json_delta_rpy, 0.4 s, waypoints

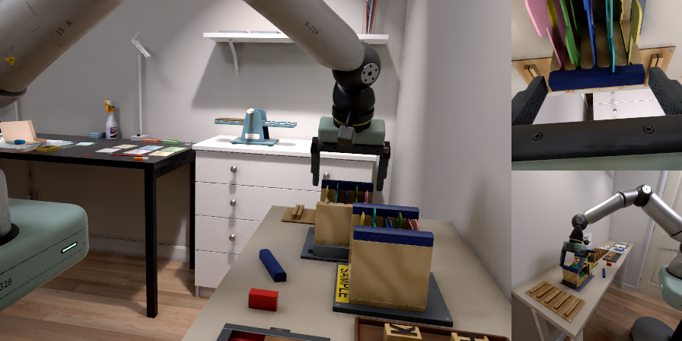R 575 341 110, 0 39 -92, -100 0 0, 106. Base. Camera 571 -494 286, -20 96 -19, 98 21 3

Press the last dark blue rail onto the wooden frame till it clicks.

{"arm": {"position": {"x": -0.5, "y": -0.8, "z": 10.7}, "rotation": {"roll": -0.1, "pitch": 0.0, "yaw": -0.5}}, "base": {"forward": -0.1, "left": 0.0, "turn_left": 0.0}}
